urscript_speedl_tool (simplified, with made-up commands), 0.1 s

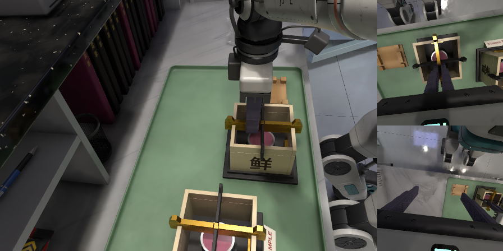R 259 203 717, 0 100 0, -20 0 -98, 128. L 79 434 390, 0 100 0, -17 0 -98, 9. Base. Camera 529, -8 73 67, 99 11 0

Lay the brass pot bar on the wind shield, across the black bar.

right: speedl(in_tool([0.000, 0.000, 0.000, 0.00, 0.00, 0.00]), a=5)
right: rq_move(0)
left: speedl(in_tool([0.000, 0.000, 0.000, 0.00, 0.00, 0.00]), a=5)
left: rq_move(203)
set_base([0.000, 0.000, 0.00])
